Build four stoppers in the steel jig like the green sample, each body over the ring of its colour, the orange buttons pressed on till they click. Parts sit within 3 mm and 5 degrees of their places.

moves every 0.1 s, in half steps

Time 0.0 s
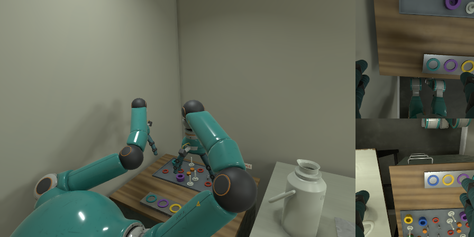C519 R513609419500600501415500552126t500425646i512574647m488574647e530575351 L453627503500600499586500448126t500575645i512426647m488426647e454601436

hold
L500498500
L502492504504500498500
L502480510508502494500
L504466516512504490500e498496508
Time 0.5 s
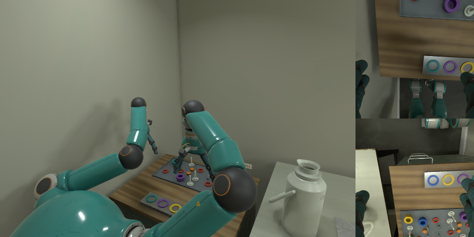C519 R513609419500600501415500552126t500425646i512574647m488574647e530575351 L454625504502600502585500448126t500575645i512426647m488426647e453600436

L503452522518506489500e496492508
L505442526522508487500e494488508
L505424528529510483500e492484510
L505410528535512481500e492482512
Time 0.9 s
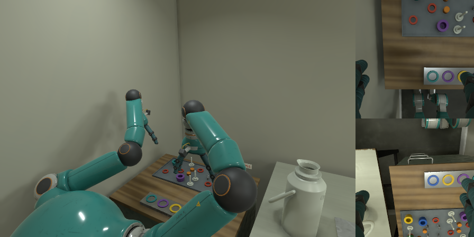C519 R513610419500600501415500552126t500425646i512574647m488574647e530576351 L455615509511598515583499444126t500575645i512426647m488426647e452597438

L503396528539512481500e490480514
L501384524543514483500e490482514
L498374516548516485500e490482514
L496364508552518488500e488480514
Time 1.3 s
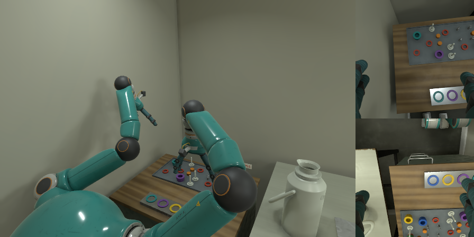C519 R513609419500600501415500552126t500425646i512574647m488574647e530575351 L456587516529585545576508436126t500575645i512426647m488426647e450593441

L496358498554518492500e486478514
L496354486558520496500e486478514
L497356472560520500500e486480514
L499360460560518504500e486482514
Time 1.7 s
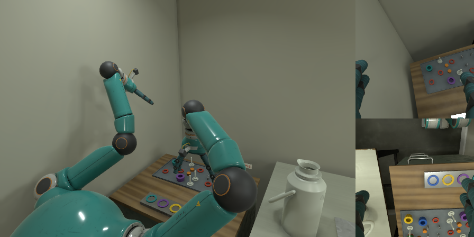C519 R513609419500600501415500552126t500425646i512574647m488574647e530576351 L455555513540558571567534434126t500575645i512426647m488426647e446588444

L504366448560518508500e486482512
L508376440558516512500e486482512
L512390432555514518500e486484512
L518404429555514522500e488486512
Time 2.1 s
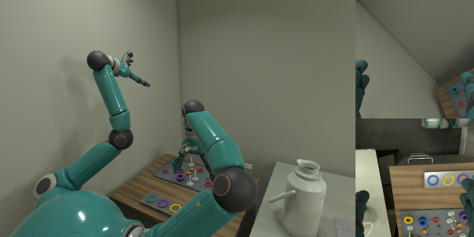C519 R513609419500600501415500552126t500425646i512574647m488574647e530575351 L456527501546527585556565449126t500575645i512426647m488426647e443584447

L522420429551512524500e488488514
L526434431547510523500e490492512
L530448437541508525500e490490510
L532460441537506525500e490490510
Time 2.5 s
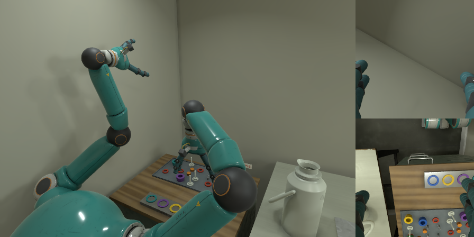C519 R513609419500600501415500552126t500425646i512574647m488574647e530575350 L461511486549505587539588473126t500575645i512426647m488426647e441582449

L532472449533504525500e492492510
L531482457527504523500e492496508
L527488465521502519500e492494508
L523492473518502517500e494496506
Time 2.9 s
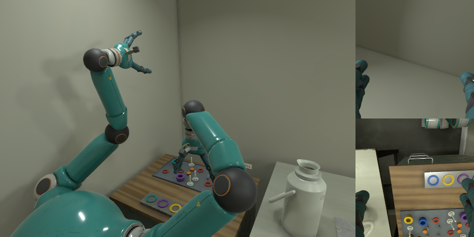C519 R513610419500600501415500552126t500425646i512574647m488574647e530576351 L468506476551494586524597493126t500575645i512426647m488426647e439580451

L517494478514502514500e496496504
L512498488510500508500e498498504
L506498494506500504500
L504500498
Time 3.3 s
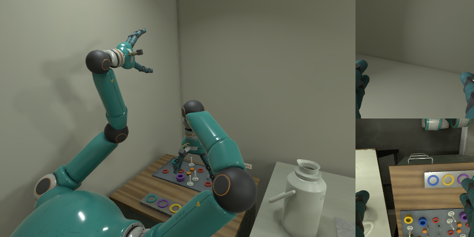C519 R513609419500600501415500552126t500425646i512574647m488574647e530576351 L471505472551491585517599500126t500575645i512426647m488426647e438580451

hold
hold
hold
B500499501
B502495507
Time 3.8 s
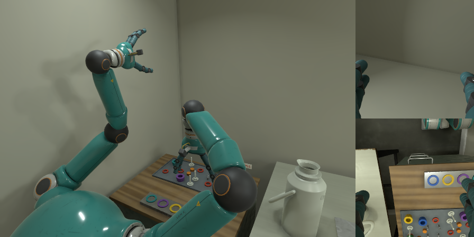C519 R513609420500600501415500552126t500425646i512574647m488574647e530576351 L471505472551491585516599501126t500575645i512426647m488426647e438580451

L500500500 B506487517
B509479527
B512473533
B513471536
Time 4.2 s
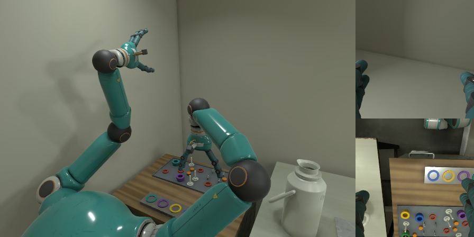C519 R519609426500600501411500545126t500425646i512574647m488574647e540575358 L472505475544491589516599502126t500575645i512426647m488426647e441580452

B512473534
B509478529
B506484520
B503493510
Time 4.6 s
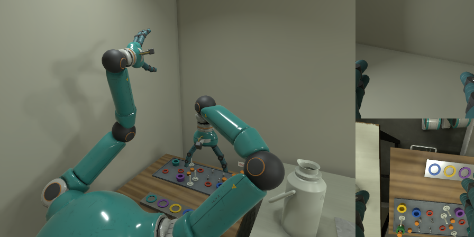C519 R525610433500600501407500538126t500425646i512574647m488574647e552575368 L474505478537491592516599503126t500575645i512426647m488426647e445580453

hold
hold
hold
hold
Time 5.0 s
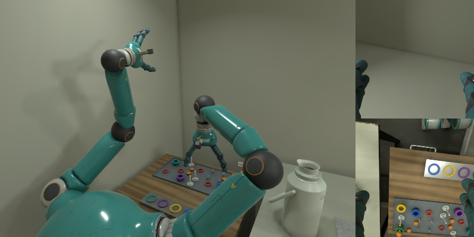C519 R524609433500600501407500538126t500425646i512574647m488574647e552575368 L473505478537491592516599503126t500575645i512426647m488426647e445580453

hold
hold
hold
hold
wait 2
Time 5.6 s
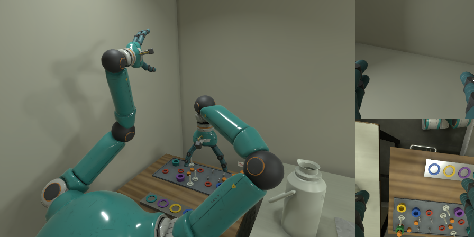C519 R524609433500600501407500538126t500425646i512574647m488574647e552576368 L474505478537491592516599503126t500575645i512426647m488426647e445580453

R504500498
R508500496502502500500
R514500492502504500500e506506486
R518502491502506500500e507506480
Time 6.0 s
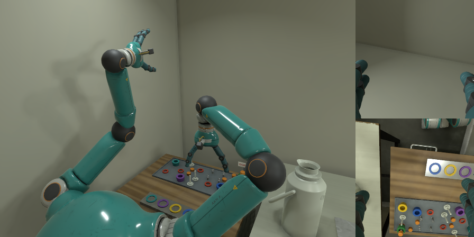C519 R526609432500600502408499539126t500425646i512574647m488574647e553576367 L474505478537491592516599503126t500575645i512426647m488426647e445580453

R522502489504506502500e509510478
R524504487504506502500e513516474
R528506485504506502500e515518474
R529508483504506502500e517520472
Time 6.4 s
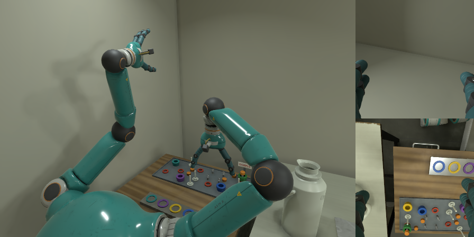C519 R530610430499600504410497543126t500425646i512574647m488574647e556579362 L474505478537491592516599503126t500575645i512426647m488426647e445580453

R531512483504506504500e517524472
R531516483504506504500e519528475
R528518485504506506500e521532477
R524520487504504506500e523534479
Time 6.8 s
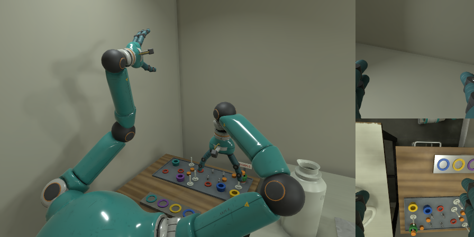C519 R537614426495600508412492547126t500425646i512574647m488574647e560586356 L474505478537491592516599503126t500575645i512426647m488426647e445580453

R522524489504502506500e524538485
R520528491502500506500e524540489
R514532494502498508500e524540495
R508532500502496508500e526540501
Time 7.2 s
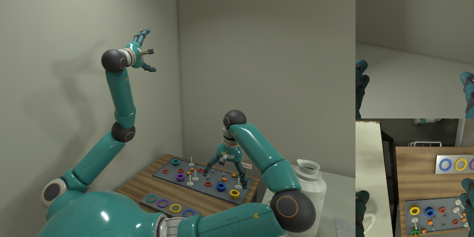C519 R541620424489599510413486547126t500425646i512574647m488574647e565595353 L474505478537491592516599503126t500575645i512426647m488426647e445580453

R502532504502492506500e524538509
R498534506500490504500e524538515
R492532508498490504500e521534521
R486530512498488504500e521532529
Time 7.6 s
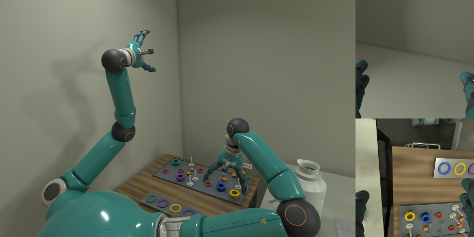C519 R541626426485598510411482541126t500425646i512574647m488574647e570602356 L474505478537491592516599503126t500575645i512426647m488426647e445580453

R482530513498484502500e519530533
R478526515498484500500e515524536
R476524515498484498500e511518538
R474520515498482496500e509510538
